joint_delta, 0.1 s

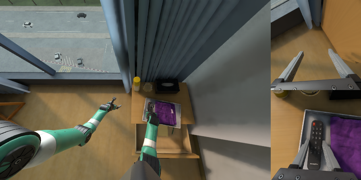R joints -28 31 30 6 -37 167, 415 39 208, 34 25 -91, 60 -80 0, 41. L joints 29 -6 60 6 -31 168, 240 317 117, 37 14 -92, 35 -93 0, 80. Torso joints 130. Base. Camera 239 40 1026, 25 26 -93, 72 -69 0

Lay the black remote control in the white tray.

R499499498500503501511 L501499504500498499500 B500500500
